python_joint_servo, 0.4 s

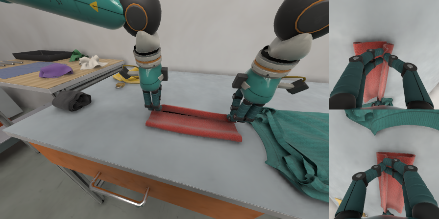R joints 73 47 -72 102 61 -78 -109, 496 -116 207, 28 2 -96, -96 -4 -28, 0, tips 0 -4 145, 12 5 145, -12 7 146. L joints 81 49 -82 105 -116 72 81, 490 124 211, 29 0 -96, 96 5 29, 0, tips 0 7 146, 12 -9 146, -12 -9 147. Torso joints 482. Base. Head 14 35. Camera 193 22 410, 79 20 -58, 25 -97 0
right.servo_j([1.281, 0.812, -1.249, 1.787, 1.058, -1.357, -1.906])
right.gripper.move(0.000)
right.move_thumb(0.000, -0.004, 0.145)
right.move_index(0.012, 0.005, 0.145)
right.move_middle(-0.012, 0.007, 0.146)
left.servo_j([1.417, 0.862, -1.433, 1.832, -2.027, 1.260, 1.415])
left.gripper.move(0.000)
left.move_thumb(0.000, 0.007, 0.146)
left.move_index(0.012, -0.009, 0.146)
left.move_middle(-0.012, -0.009, 0.147)
torso.move(0.482)
base.move(0.000, 0.000, 0.000)
head.move(0.249, 0.619)

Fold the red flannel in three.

right.servo_j([1.226, 0.847, -1.284, 1.949, 0.861, -1.351, -1.752])
right.move_thumb(0.000, 0.022, 0.129)
right.move_index(0.012, -0.014, 0.135)
right.move_middle(-0.012, -0.013, 0.135)
left.servo_j([1.371, 0.885, -1.467, 1.982, -2.242, 1.278, 1.580])
left.move_thumb(0.000, -0.021, 0.129)
left.move_index(0.012, 0.012, 0.137)
left.move_middle(-0.012, 0.013, 0.136)
head.move(0.251, 0.621)
